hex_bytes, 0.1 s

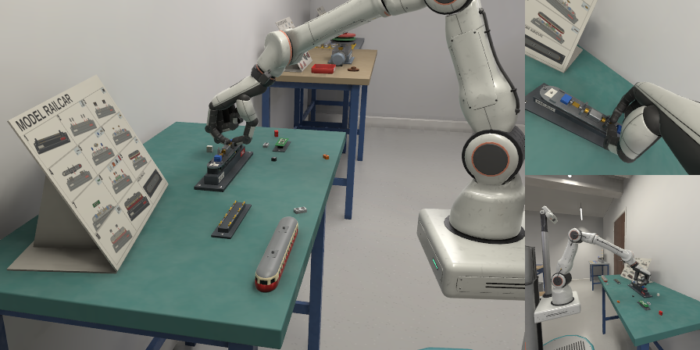R -81 434 1436, 0 100 1, -96 0 28, 0, tips 24 53 154, 26 77 157, 9 63 91, -14 60 82, -31 59 74. Base. Camera 485, 0 34 94, 100 0 0

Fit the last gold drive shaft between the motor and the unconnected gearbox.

800800800800800800FE77FF7D78007FA82D7FF8007F980D8027F780E7FD7FA80E800800800
